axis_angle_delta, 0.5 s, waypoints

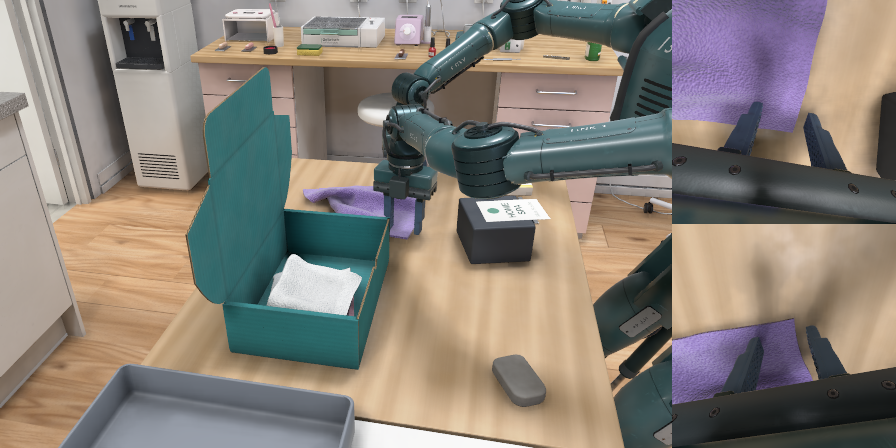R 502 -251 823, 1 0 -100, -97 -22 -1, 48. L 487 -73 820, 0 1 -100, -98 21 0, 47. Base. Camera 371 948 1411, 21 -84 -50, -97 -22 -3

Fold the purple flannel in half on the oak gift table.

right position: 0.0 0.0 -0.9; rotation: -0.09 -0.83 0.56 0.2
left position: 0.0 0.0 -0.8; rotation: 0.11 -0.39 0.91 0.1
base: 0.0 0.0 0.0
